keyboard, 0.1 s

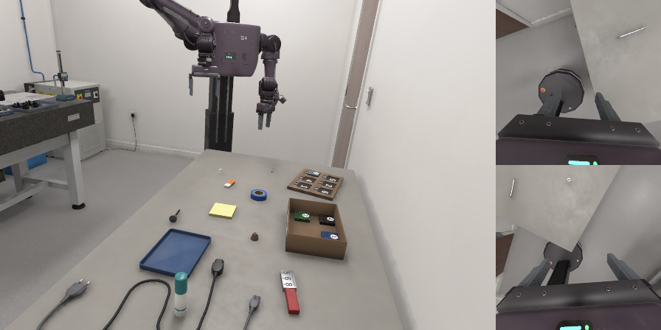R -184 221 1447, 0 100 0, -93 0 -38, 110. L 113 377 1540, 0 100 0, -55 0 -83, 66. Base. Camera 530, 3 36 93, 100 -8 0

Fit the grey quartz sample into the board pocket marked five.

B -6 -26 0.1
